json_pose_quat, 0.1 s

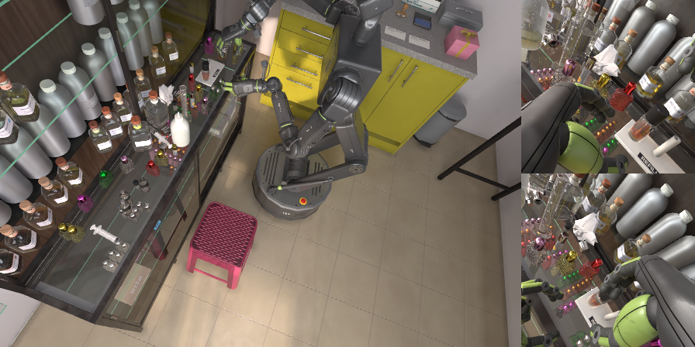R 509 -35 210, 1 0 -100, 94 35 1, 40, tips 15 19 124, 24 74 126, 6 74 125, -10 40 66, -22 39 60. L 491 -2 91, 70 -58 -42, -64 -77 1, 50, tips 15 -14 124, 24 -79 125, 7 -80 125, -10 -41 66, -21 -39 59. Base. Camera 313 1059 1142, -5 -50 -86, -97 -18 16
{"right": {"position": [0.509, -0.035, 0.210], "rotation": [0.001, 0.572, 0.820, 0.003], "gripper": 0.040, "thumb": [0.015, 0.019, 0.124], "index": [0.024, 0.074, 0.126], "middle": [0.006, 0.074, 0.125], "ring": [-0.010, 0.040, 0.066], "little": [-0.022, 0.039, 0.060]}, "left": {"position": [0.491, -0.002, 0.091], "rotation": [0.185, 0.794, -0.284, 0.504], "gripper": 0.050, "thumb": [0.015, -0.014, 0.124], "index": [0.024, -0.079, 0.125], "middle": [0.007, -0.080, 0.125], "ring": [-0.010, -0.041, 0.066], "little": [-0.021, -0.039, 0.059]}, "base": [0.000, 0.000, 0.000]}

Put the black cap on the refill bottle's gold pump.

{"right": {"position": [0.509, -0.035, 0.209], "thumb": [0.015, 0.020, 0.124], "index": [0.024, 0.075, 0.126], "ring": [-0.010, 0.040, 0.065], "little": [-0.021, 0.039, 0.059]}, "left": {"position": [0.489, -0.002, 0.091], "rotation": [0.185, 0.794, -0.285, 0.504], "index": [0.024, -0.080, 0.125], "ring": [-0.010, -0.041, 0.065]}}
